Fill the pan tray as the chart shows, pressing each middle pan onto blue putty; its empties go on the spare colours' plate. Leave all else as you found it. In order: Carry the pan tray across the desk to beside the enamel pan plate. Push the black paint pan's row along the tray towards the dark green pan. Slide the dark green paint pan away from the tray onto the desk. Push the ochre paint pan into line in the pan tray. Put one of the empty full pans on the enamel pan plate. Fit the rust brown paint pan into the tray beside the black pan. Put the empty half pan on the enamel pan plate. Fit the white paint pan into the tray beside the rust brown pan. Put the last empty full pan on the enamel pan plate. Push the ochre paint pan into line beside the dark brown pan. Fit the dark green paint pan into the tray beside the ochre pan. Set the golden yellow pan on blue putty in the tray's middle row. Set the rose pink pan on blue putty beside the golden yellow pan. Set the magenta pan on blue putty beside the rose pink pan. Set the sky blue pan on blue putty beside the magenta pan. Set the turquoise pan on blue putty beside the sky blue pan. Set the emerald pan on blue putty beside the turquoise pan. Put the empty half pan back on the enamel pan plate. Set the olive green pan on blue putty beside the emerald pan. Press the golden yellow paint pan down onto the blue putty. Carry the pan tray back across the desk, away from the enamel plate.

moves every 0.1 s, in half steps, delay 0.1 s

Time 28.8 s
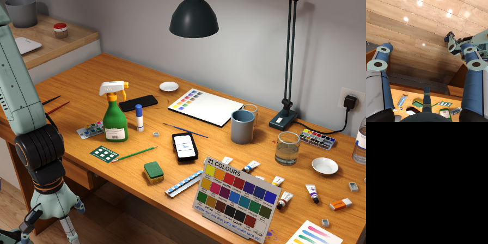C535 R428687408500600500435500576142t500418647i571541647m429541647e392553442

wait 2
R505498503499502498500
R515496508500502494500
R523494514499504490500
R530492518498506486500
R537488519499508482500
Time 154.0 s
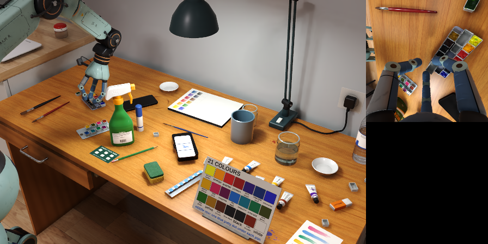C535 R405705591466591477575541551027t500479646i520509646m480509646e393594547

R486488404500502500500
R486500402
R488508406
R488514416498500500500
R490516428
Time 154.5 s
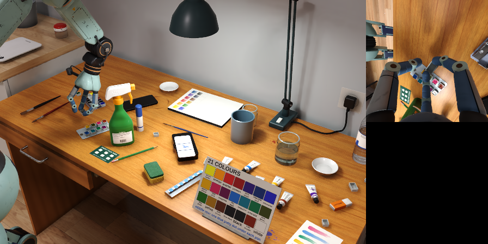C535 R401704565466591478576540551027t500479646i520509646m480509646e394577536

R492514446
R496512464
R498508482
hold
R500500500500502500500
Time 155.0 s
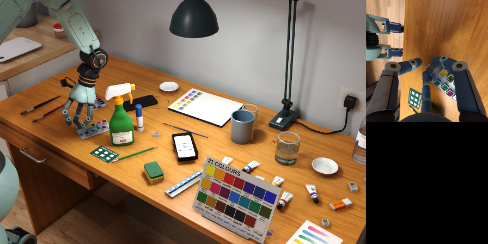C535 R400707552466591478576541550027t500479646i520509646m480509646e395574533

hold
hold
hold
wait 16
R500508500
R502516500
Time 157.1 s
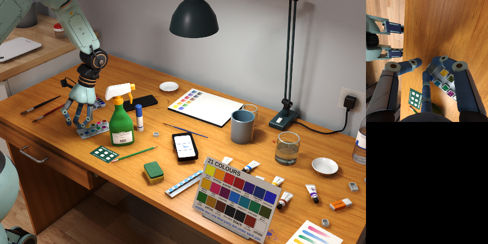C535 R400707552466591478577541550027t500479646i520509646m480509646e395574533

R502518500
R500518500
R500514500
R500512500
hold
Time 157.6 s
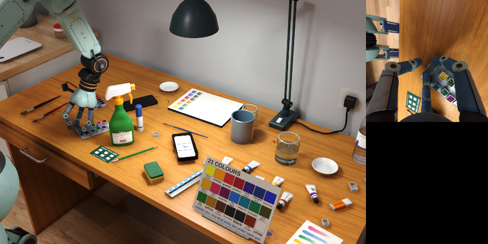C535 R400711552466591478577541550027t500479646i520509646m480509646e397577534

hold
hold
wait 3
R498500500
Rt500499500i497501499m503501499
R498498500t500496501i500503500m500502500
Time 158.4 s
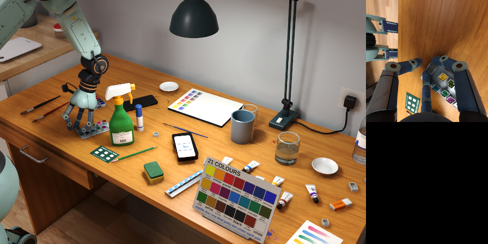C535 R400712552466591478577541550027t500479646i520509646m480509646e397578535

R500496498t500494501i502504500m497504500
R500490498i503504500
R500486500m498503500
R500490500m499501500
hold
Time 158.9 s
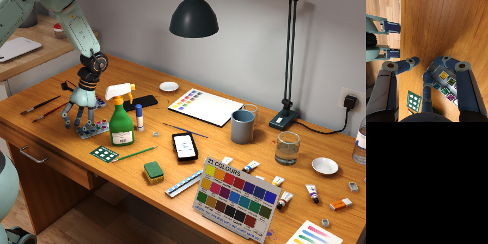C535 R400710552466591478577541550037t500473647i523514646m477514646e396576534

R500500500
hold
R502498502t500505500i497498500m504498500
R516494512
R532490524500498500500t500505500i497498500m504498500
R550490538t500504500i497498500m504498500
R560492546i497498500m503498500
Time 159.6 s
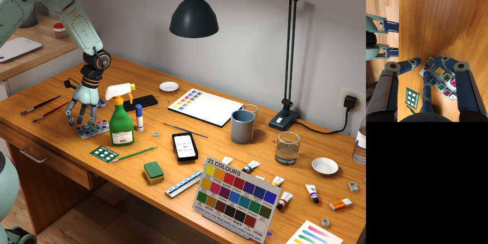C535 R403708555466591478576541550030t500478647i521512646m480512646e397577534

R560496546i497498500
R554502540t500503499i497498499m503498499
R542506532t500499500i498499500m500499500
R530508522t500499500
R516504510
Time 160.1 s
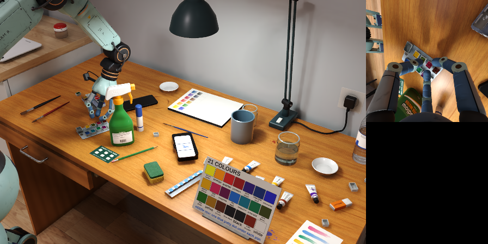C535 R418708566466591477576541550022t500482646i517510646m484510646e402586536

hold
R500500500
hold
hold
R504504494
R506508486
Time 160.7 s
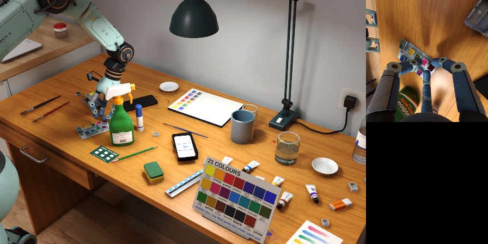C535 R420709567466591478576541550023t500480646i517510646m483509646e403588536

R504510490
R502510496
R500510500
R498510500
hold
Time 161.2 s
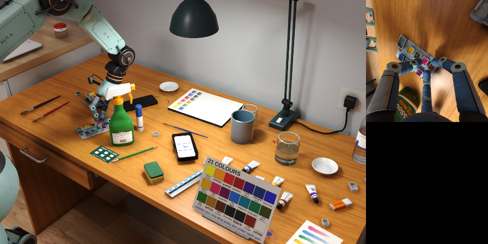C535 R421711565466591478576541550023t500480646i517510646m483509646e404589536

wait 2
R502502500t500505500i497498500m504498500
R504502502
Ri496498500
Rt500505500i500501500m500501500
Rt500502499i496499498m504499498
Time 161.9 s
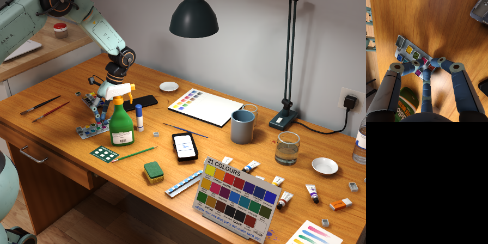C535 R421712566466591478576541550017t500485646i516508647m485508647e404590536

Rt500504498i493497497m507497497
R502500500i493496497m508496497
Rt500503498i493497497m507497497
R500500500i494498498
R500496500t500501500
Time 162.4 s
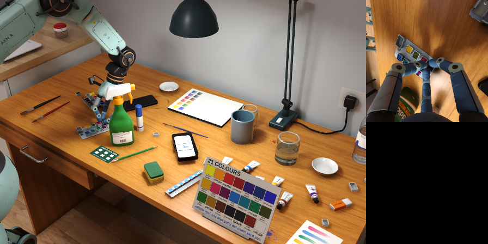C535 R421712566466591478576541550010t500489644i513506645m487505646e404590536

R500486500
R500476502500498500500
R496478510502486502500
R492484520504472504500
R486486528506458508500
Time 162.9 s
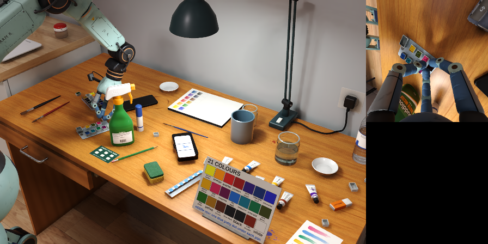C535 R421708566466591477574541554009t500490644i513505646m487505645e403587536

R482486536508446510500
R482486540510440512500
R480488542508438514500
R480494542506438514500
R478498544506438514500
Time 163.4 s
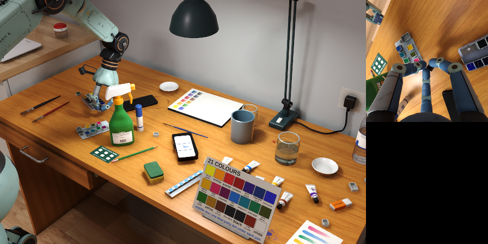C535 R417704576472590468533541585009t500490644i513505646m487505645e398590542

R478500546504438514500
R478502546500438514500
R478506544498438516500
R478508544498440516500
R480508538496444512500
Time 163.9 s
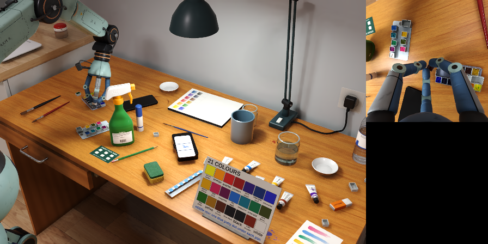C535 R411704588482588455473540588009t500490644i513505646m487505645e390602551

R482510534496450510500
R486508526496462508500
R492506518498474506500
R496504510500486502500
hold
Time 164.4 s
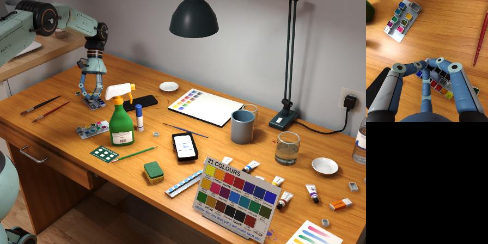C535 R407706596494585447437538568009t500490644i513505646m487505645e383613557

R500500500500500500500
hold
hold
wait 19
R502508498502500496500
R502514496504500492500
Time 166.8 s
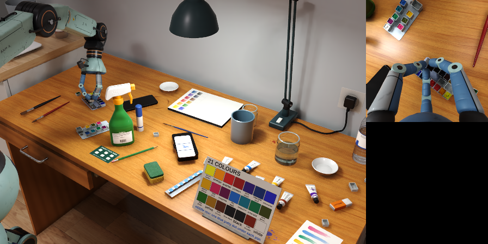C535 R407706597495585447436538566009t500490644i513505646m487505645e383614557

R500516496504500492500
R500514498
R500508500
R500504500
R498502498498500504500
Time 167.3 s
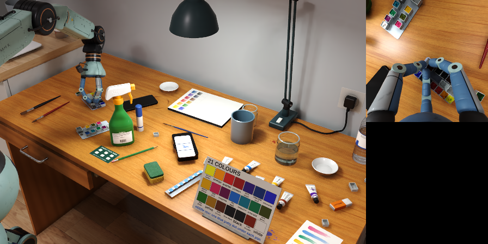C535 R407710596499586449437539567009t500490644i513505646m487505645e382612557

R498502500496500508500
R502504502492500512500
R504506502490500514500
R502504500498500502500
R498502496510500486500
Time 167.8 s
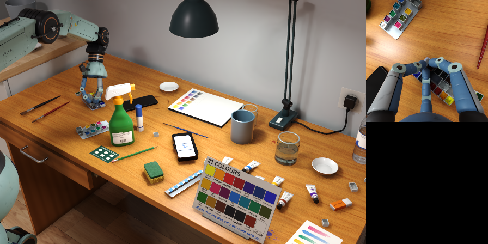C535 R407710596492583445434538565009t500490644i513505646m487505645e384621558

R494502494514500480500
R494502496512500484500
R496500500506500490500
hold
hold
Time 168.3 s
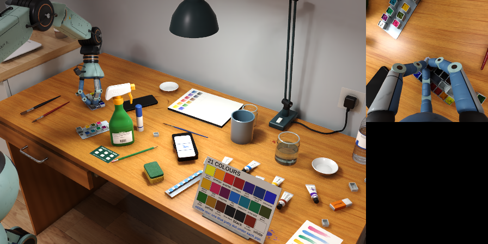C535 R406711596503588452439540569009t500490644i513504646m487505645e381608557

hold
hold
hold
R502498498
Rt500498500i496501498m504500498
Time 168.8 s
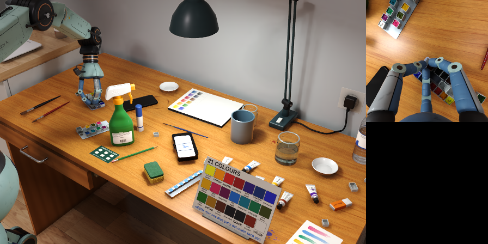C535 R406711596503588452439540569009t500490644i513505646m487505645e381608557

R502496498t500494501i500503500m500502500
R502494498t500491502i503505501m496504501
R500490500t500492502i504505501m496504501
R498486500500502500500m496504501
R494484498500508500500i502501500
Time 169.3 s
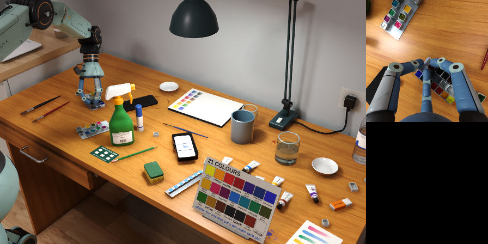C535 R407710595503588452439540569019t500482646i515509646m485508646e381607557

R492486496498514500500m499501500
R490486496498514500500
R492488498498512500500
R494494498
R498500498500502500500
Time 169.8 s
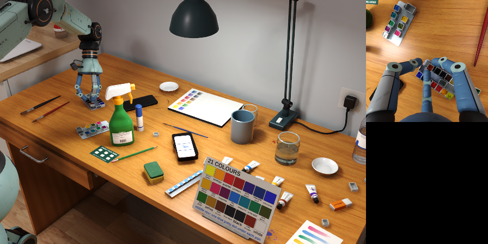C535 R405705594498587451447541574023t500480647i517510646m483510646e382604556

R500500500
hold
R498500500
R492506494
R488512490
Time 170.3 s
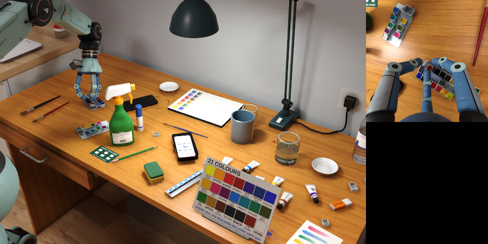C535 R404706594498587451447541575023t500480647i517510646m483510646e382604556

R490512492
R494510496
R498508498
R498508498
R496508498
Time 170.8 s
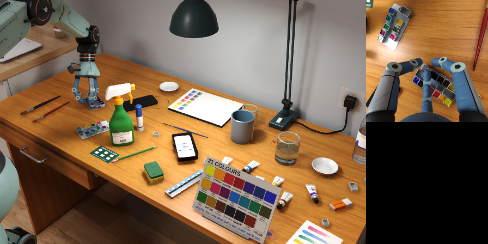C535 R402708593498587451447541575023t500480647i517510646m483510646e381604556

R496508500
R498508500m500500501
R498508500
R500506500m499501501
R500502500
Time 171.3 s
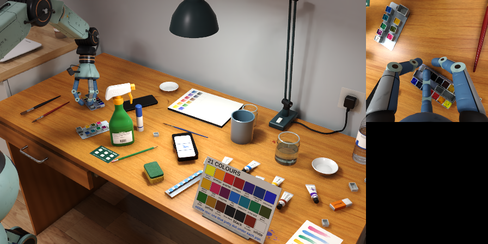C535 R401710593498587451447541575021t500480647i517510646m485507645e381605556

R500494500m497504502
R500486500500504498500m496504502
R500486502504514496500
R500492506510526494500m499500500
R502496508514538490500m501499500
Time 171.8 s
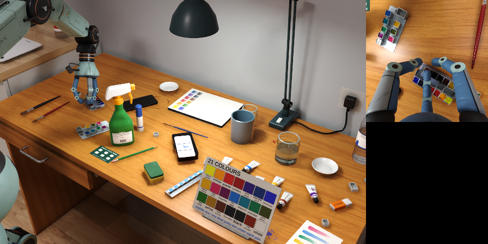C535 R401708593496588453454540579024t500480647i517510646m482511647e381603556

R500496510514548486500
R498496510514552482500
R500496512514554480500
R500496512514556480500
R498498512512558478500
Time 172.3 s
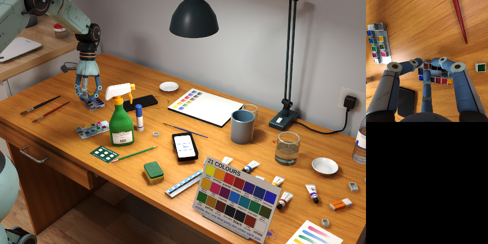C535 R401707596492595469502532595023t500480647i517510646m483510647e382595552

R498498514508556476500
R498500514504556476500
R498500514502556476500
R498502514500556476500
R498502512498550478500
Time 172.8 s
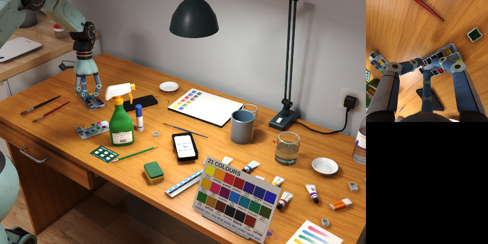C535 R401707600500597476556520580023t500480647i517510646m483510647e380591552

R498502510496544480500
R498502510496534484500
R498502506496524490500
hold
R500500500500504498500
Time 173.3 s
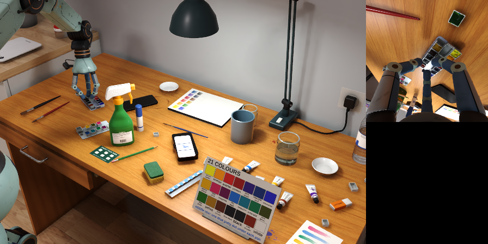C535 R400708603505596472582512556023t500480647i517510646m483510647e378594554

hold
hold
R506508502t500499500i501501500m499501499
R510516502500500502500
R506518502m499501500
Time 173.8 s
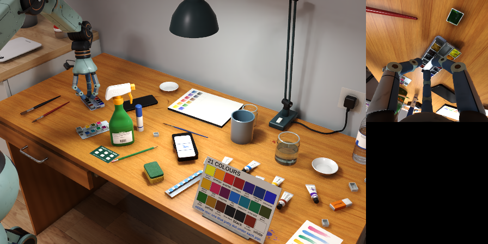C535 R401709603505596472582512555024t500480647i517510646m483510647e378595554

R502512500
R504506496
R508504488
R510502484i502501502
R510502482
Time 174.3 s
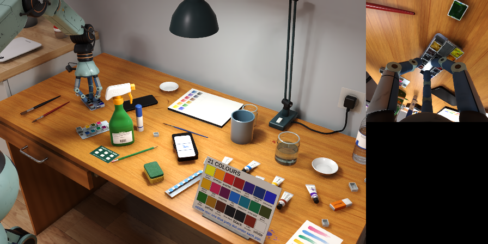C535 R403711601504596472582512555024t500479647i516509645m482511647e379597554

R510502484i503502502
R508502488i504503502
R504494494
R502488498498500502500i505503502
R498492506500500510500i502502501
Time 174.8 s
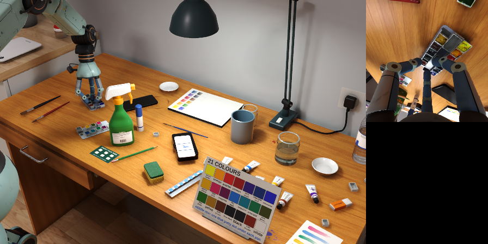C535 R405710599504596472582512555026t500479647i519511647m482511647e381594553

R496498510502502518500i499500500
R496502514502506526500i498499499
R496502516502506530500
R494502516504506532500
R494502516504506530500
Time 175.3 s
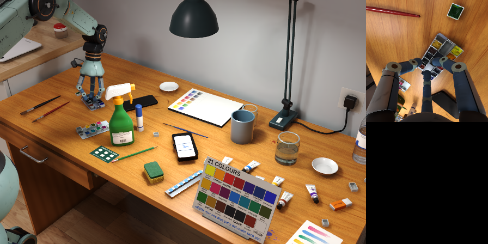C535 R403709602483595474580529553026t500479647i518511647m482511647e385599553

R496502512504504524500
R496502510502504518500
R498502504502502510500
hold
hold
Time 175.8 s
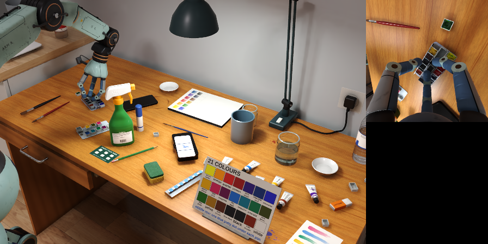C535 R402710605466591477576541551025t500479647i518511647m482511647e390607552

R504504492
R508506486
R506508488
R502512496
R500512500
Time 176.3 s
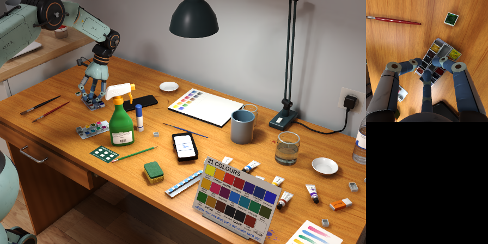C535 R403711602466591477576541551025t500479647i518511647m482511647e391606552

R500510500
hold
hold
hold
hold
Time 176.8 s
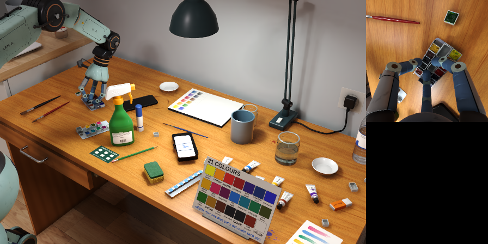C535 R403712602466591477576540551024t500479647i518509646m483509646e391607552

R500504500t500505500i496499500m504499500
R502506502498500502500
Rt500505500m504499500
Rt500501500i499501500m501501500
Rt500502498i495500498m505500498
Rt500502498
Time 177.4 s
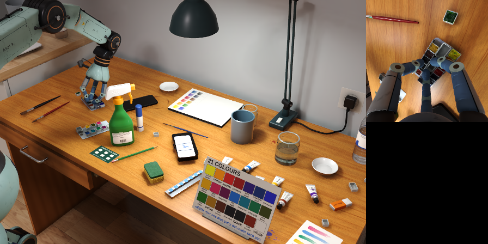C535 R403713603466591477575541551017t500484647i516507646m484507646e392608552

Rt500503498i494499498m506499498
Rt500502500
R500502500
R502502500
hold
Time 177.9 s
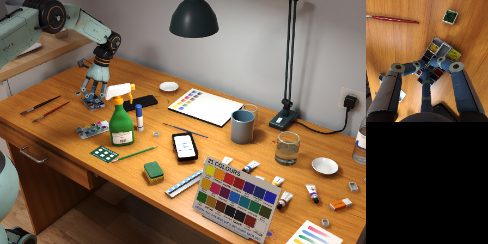C535 R403713603466591477575541551014t500488645i516506646m485506646e392609552

hold
hold
R500496500
R500484500
R502472498
R508470482
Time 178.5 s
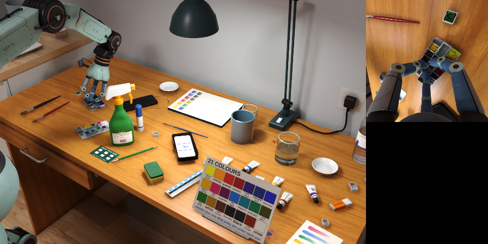C535 R403711603466591477575541551014t500488645i515506646m485506646e392608552

R518474460
R530474438500502500500
R538476424
R542486412
R542498408
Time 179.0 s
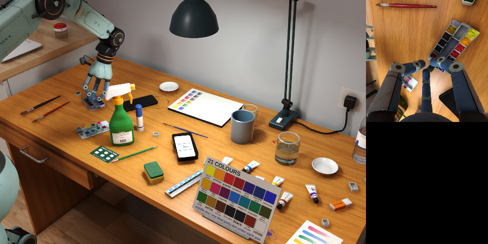C535 R409704590466591477576541550014t500488645i515507646m485506646e395594545

R540510416
R534516428
R526516446500502500500
R518514464
R508510482
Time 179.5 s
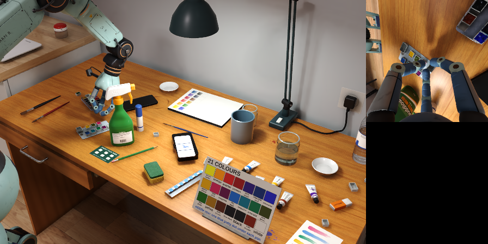C535 R419706569465591478576541550014t500488645i515507646m485506646e402587537

R502504494
hold
hold
hold
R500508502
R500516502
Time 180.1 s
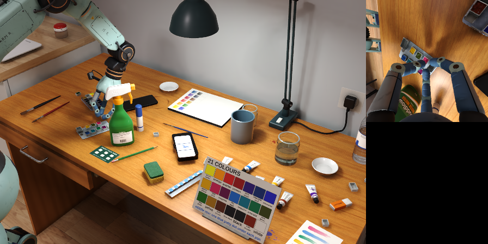C535 R420708567465591478576541550014t500488645i515507646m485506646e403587536

R500518500498500498500
R500516500
R500514500
R500512500
hold
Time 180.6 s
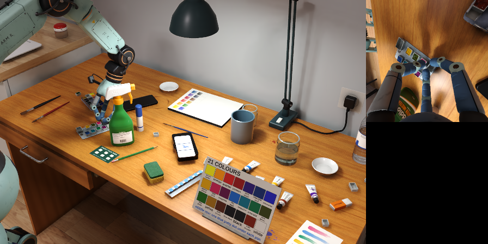C535 R420712567466591477577541549014t500488645i515507646m485506646e404590537

R500502500
hold
hold
hold
Rt500499500i496500499m504500499
R498500498t500496501i499502500m501502500
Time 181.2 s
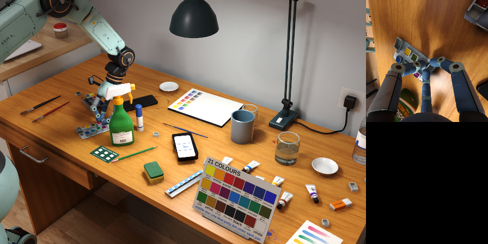C535 R420713567466591477577541550014t500488645i515506646m485506646e404591537

R498498498t500493501i502503500m498504500
R498496500t500492501i503504500m497504500
R500490500m497503500
R500486500
R500490500
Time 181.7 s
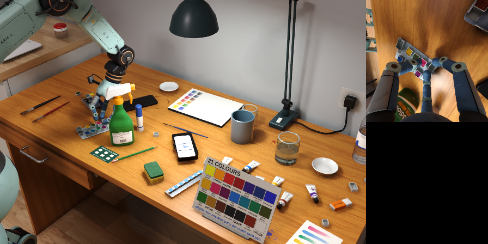C535 R420711567466591477577541550025t500479646i518510646m482510646e404590537

hold
hold
R508492486
R516488472t500503499i496498499m504497498
R518490468t500502500i498499500m501499500
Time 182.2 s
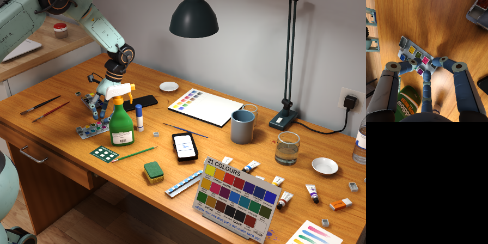C535 R421709565466591477577541550026t500479646i519511646m482511646e404588536

R514498474500502502500t500503499i496498499m504497499
R508500486t500507497i492495496m509495496
R502500496500500500500t500501500i498499500m502499500
Rt500498502i503502502m497502502
Rt500496502i505503503
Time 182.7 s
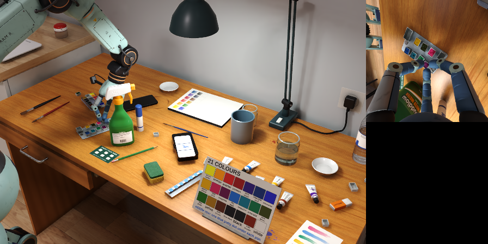C535 R424708560465591478577541549013t500484645i512507644m488507644e406586533

R502502498
R510504492500494500500t500499500
R516506486500488500500
R512510488500490500500
R504512496
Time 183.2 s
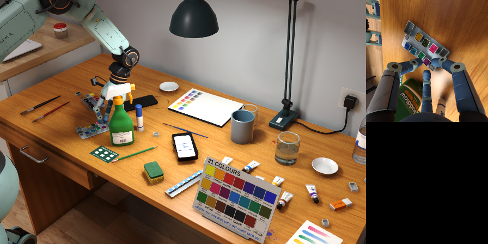C535 R426709558467591476574541553022t500481646i517510647m483509647e406587533

R500512500
R500510500
hold
hold
hold
hold
